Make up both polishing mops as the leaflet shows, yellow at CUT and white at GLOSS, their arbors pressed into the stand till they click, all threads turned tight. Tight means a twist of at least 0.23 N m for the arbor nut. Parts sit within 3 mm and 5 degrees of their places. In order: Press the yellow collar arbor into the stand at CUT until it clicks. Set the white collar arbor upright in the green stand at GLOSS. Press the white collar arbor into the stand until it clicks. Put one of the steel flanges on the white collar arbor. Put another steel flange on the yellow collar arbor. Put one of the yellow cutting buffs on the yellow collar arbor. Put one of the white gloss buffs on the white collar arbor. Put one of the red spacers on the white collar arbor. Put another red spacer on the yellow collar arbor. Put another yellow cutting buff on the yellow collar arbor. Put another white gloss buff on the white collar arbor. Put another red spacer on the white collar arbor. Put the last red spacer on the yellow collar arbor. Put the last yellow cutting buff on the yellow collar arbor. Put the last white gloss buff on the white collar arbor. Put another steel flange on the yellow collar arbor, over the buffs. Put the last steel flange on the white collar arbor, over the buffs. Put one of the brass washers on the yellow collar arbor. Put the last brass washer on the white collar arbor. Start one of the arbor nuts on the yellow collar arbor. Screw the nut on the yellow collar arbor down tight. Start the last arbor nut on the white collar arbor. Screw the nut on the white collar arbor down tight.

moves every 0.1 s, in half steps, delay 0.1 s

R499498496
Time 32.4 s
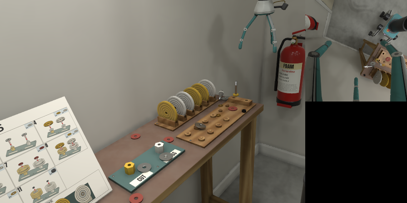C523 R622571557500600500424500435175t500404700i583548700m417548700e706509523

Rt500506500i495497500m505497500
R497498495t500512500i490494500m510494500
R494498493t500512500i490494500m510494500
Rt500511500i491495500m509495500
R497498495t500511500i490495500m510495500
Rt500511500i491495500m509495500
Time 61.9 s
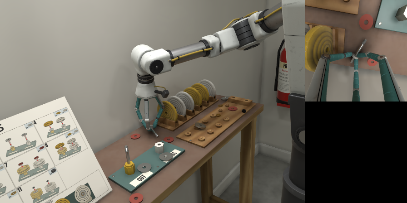C523 R486622480495599510410500457014t500480699i510504697m493504699e580541484

Rt500507498i499496499m503494498
Rt500501500i500500501m500499500
Rt500499500i501500500m499500500
Rt500499500i502501500m498501500
Rt500498500i503501500
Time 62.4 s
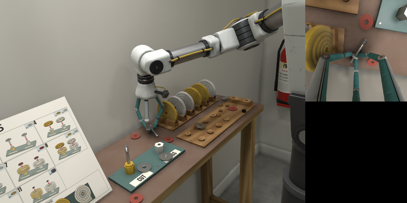C523 R485622480495599510410500457017t500477699i510505697m492505699e580541484

Rt500498500i503501500m497501500
Rt500496500i506504501m492504500
Rt500497500i506504502m490506500
Rt500499500i506504502
Rt500502500
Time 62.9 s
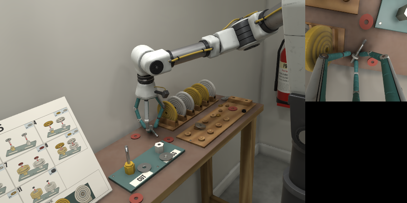C523 R485622480495599510410500457032t500473699i517510699m483510699e580541484

R499494496t500503500
R499492496i501501500m499500500
R499482496
R502470498
R508460482t500505500i496498500m504498500
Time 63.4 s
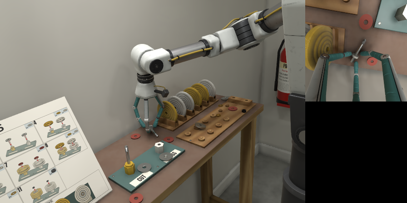C523 R485621480494599510410500457034t500476699i520511699m480512699e580540484

R522456454
R528470442t500505500i496498500m504498500
R521492456t500504499i496498499m505497499
R511510477t500501500i499500500m501499500
hold
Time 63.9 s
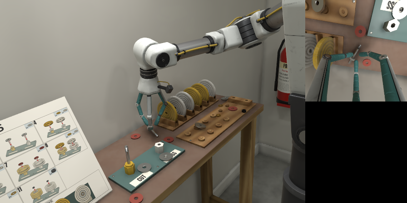C523 R489615473494599511410499457021t500483699i515509699m486508699e582540486

hold
R500500498
hold
hold
hold
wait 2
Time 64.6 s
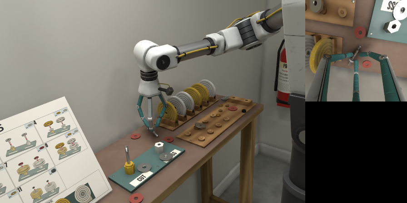C523 R489617473495599510410500457022t500482699i515509699m485509699e582541485

R500500498
hold
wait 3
R502508500496498509500
R505516503494496518500
R505522505494496518500
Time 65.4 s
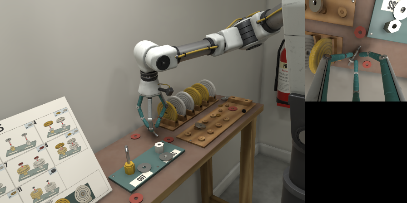C523 R489618473493599509410497456022t500482699i515509699m485509699e585542486

R502522502
R498516500
R495512497t500502500i499499500m502499500
R497508497t500505500i497498500m504498500
hold
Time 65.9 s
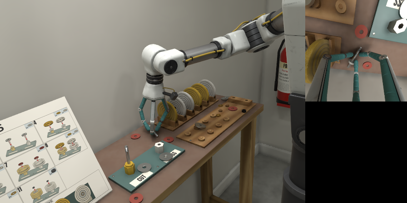C523 R489622474486599507411491455021t500483699i515509699m486508699e588544486

Rt500505500i497498500m504498500
Rt500501500i497498500m504498500
Rt500499500i496497500m500499500
Rt500499500i496497500m499500500
Ri496497500
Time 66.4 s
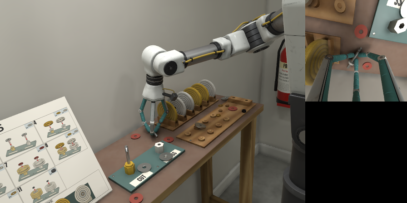C523 R489622474486599507411491455013t500486700i511507700m490507700e588544486

Ri495497500
R500494498i495496500
R500486498i495496500
R500474498t500503499i497497498m503498499
R500464498t500508497i492494495m509495497
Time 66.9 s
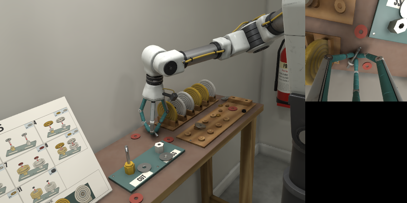C523 R489621474486599507411491455011t500485700i506505701m489507700e588544486

R500456498t500513495i487491493m514492494
R500456498t500513495i486490493m513492494
R500466498t500510497i489491495m509495496
Rt500507498i491492496m506497498
Rt500504499
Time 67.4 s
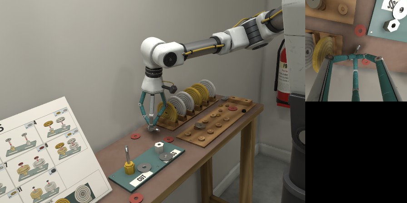C523 R489614474486599507411490455000t500492697i503502698m495501697e588541487

Rt500497502i500500501m498504503
Rt500500502i499499501m501502502
Rm502501502
Rt500503501m504499500
Rt500497500i506504499m497503500
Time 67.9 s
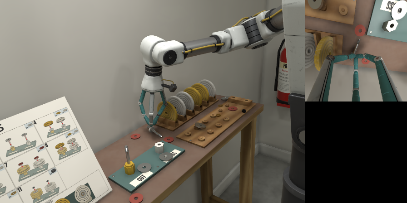C523 R489614474486599507411491455001t500491699i504502700m493503700e588541488

R500496498t500491500i511506499m491506499
Rt500491500i510506500
Rt500494500
hold
hold
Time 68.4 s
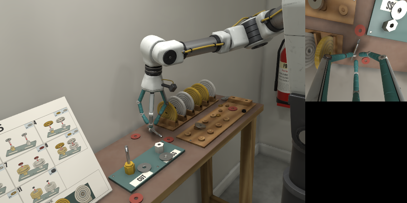C523 R489614474486599507411491455022t500482700i515509700m485509699e588541488

hold
R505500495
R508504492
R508514492
R505520495
R500518498
R498510498
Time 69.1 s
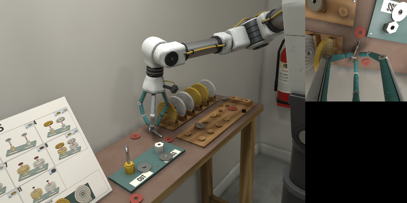C523 R490616473486599507411491455022t500482700i515509700m485509699e589542487

hold
hold
hold
R509482484507484494500
R514472472511470487500
R514484472511468487500
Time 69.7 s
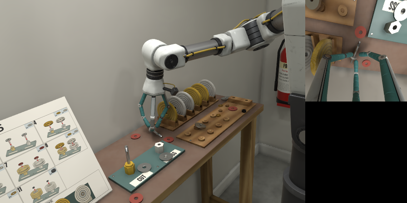C523 R490616473487599508413492452022t500482700i515509700m485509699e588541487

R508506482508476488500
R504518491
hold
R500504498
R500500498
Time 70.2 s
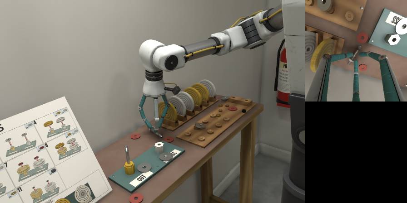C523 R492617470492599511420500441022t500482700i515509700m485509699e586541487

hold
hold
R498508498
R498518500
R496524501500500498500
R498524500
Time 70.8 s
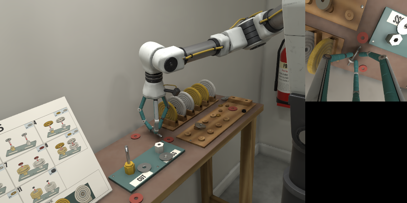C523 R492619471492599511420500441022t500482700i515509700m485509699e586541486

R498518498
R500514498t500503500i497498500m502499501
Rt500505500i495497500m503498501
R500504498t500505500i495497500m504498500
Rt500505500i495497500m505497500
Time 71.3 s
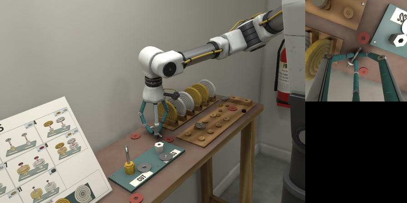C523 R491622471493599510420500441016t500486700i512507700m487508700e585543485

Rt500500499i495497500m505497500
Ri494496500m505497500
Ri494496499m506496499
Ri497497499m502498499
Rt500507498i494495496m506496497
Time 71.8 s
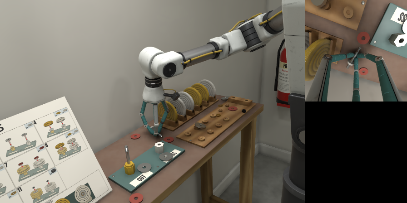C523 R491622471493599510420500441008t500484699i506504701m493504700e585543485

R500492498t500513496i489492494m510493495
R500484498t500515495i487490493m513491494
R500472498
R500464498t500513496m511491494
R500458498t500512497i488489494
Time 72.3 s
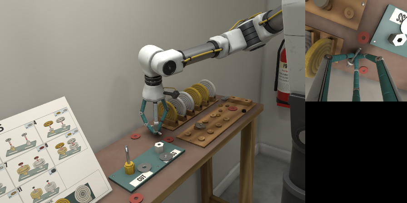C523 R491619471492599510420500440004t500486699i504504699m495504699e585542486

R502456498i489489494m510490495
R502466498
hold
hold
hold
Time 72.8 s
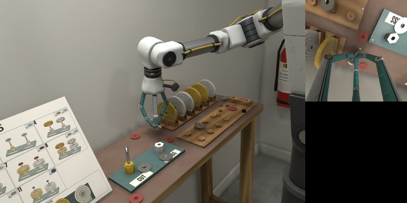C523 R491614471493599510420500441004t500486699i504503699m495503698e585540487

hold
R500482492500516510500t500513495i490489494m508491495
R505466487502534520500
R510454473500562537500
R516450462499584551500
R520454450492600563500i491488495m508491496e589574478
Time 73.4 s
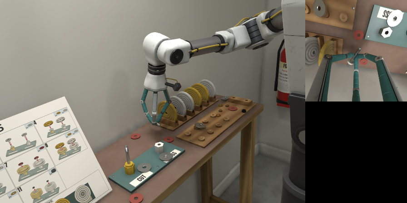C523 R491609469483598513410490458004t500486699i504503699m495503698e589541488

R520458444485608571500e594590460
R520462442476606577500
R518468443469602579500
R518472445464594578500
R517476447460586577500t500514495i492489495m507491496
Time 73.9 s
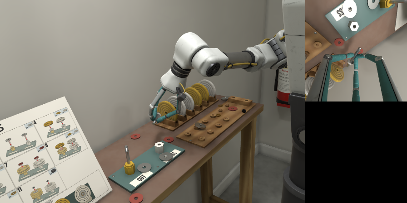C523 R493601460451584525421446527004t500485699i504502699m495502698e607559479

R517480449458578575500e597590394
R516484451454570576500e598580388
R514486452451564575500e601570383
R514490454449556575500i492488495m506491497e601560375
R513492456447552574500e600548371
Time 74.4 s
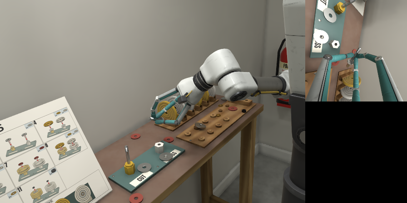C523 R495597451429562533480436574004t500485699i504502699m495502698e625577458

R513498456445546574500e599538365
R511502459443540574500e593528360
R510508461441534575500e588520353
R509516465444528570500e576512345
R507526470449522563500e557506319
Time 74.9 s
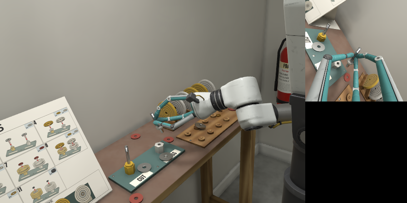C523 R496595444415535538530473592004t500485699i504502699m495502699e643586431

R505534478465512543500e535500338
R505538485481506523500t500515495i493489496m505491497e517498377
R502526491e507496433
R500514498
hold
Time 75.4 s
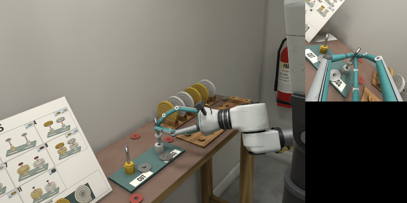C523 R497600440411522539540500592004t500485699i504502699m494502699e650586403

hold
hold
R498498500506500509500
R500502498508500510500e497496443
R499508496506500509500
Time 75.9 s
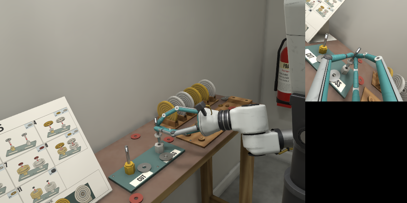C523 R497600441410520540540499591004t500485699i504502699m494502699e650586402

hold
R500502498
hold
hold
hold
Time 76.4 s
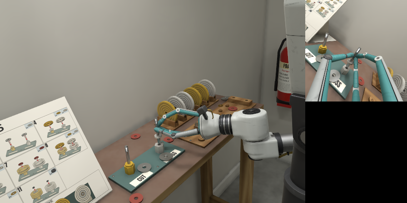C523 R497601441410516540540499591004t500485699i504502699m494502699e649586395

R501500496e496496464
R503504495498500500500e492492436
R501508496e486490427
R500508498e485492442
R498506500e488494466
Re495496485
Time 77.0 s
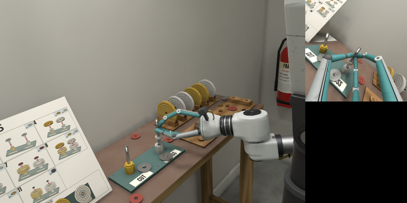C523 R497602440410517540540499592004t500485699i504502699m494502699e647585386

hold
hold
hold
R498476509502498500500e513506550
R497480507500494490500e524510597
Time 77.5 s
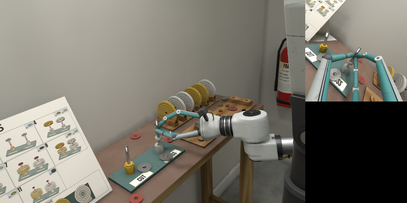C523 R497602441410517540540499592004t500485699i504502699m494502699e647585384

R497484505498490482500e527512635
R498500498497488476500e522508643
R497502497497482476500
R498498498497474478500
R499498504496466482500
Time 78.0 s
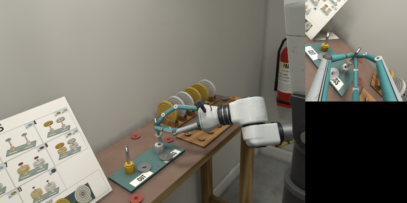C523 R497600441409527533533496594004t500485699i504502699m494502699e650586406

R500500508497460488500
R500502508499456496500
R500500510500454502500
R500500510500454508500
R498502511501454512500
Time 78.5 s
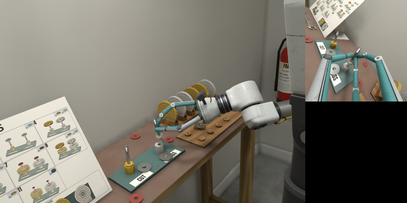C523 R496601441405532507506496600004t500485699i504502699m494502699e654579439

R498504511499458515500
R498504511498460519500
R498504509496464519500
R499504506495470522500
R498502502496478517500
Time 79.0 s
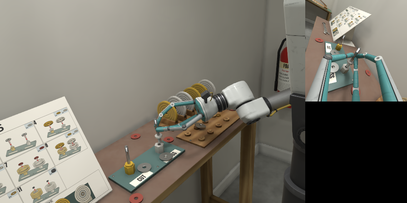C523 R495601442404520480478496598004t500485699i504502699m494502699e654571457

R500502500
hold
hold
hold
R500498490498516500500
R503498487496528499500
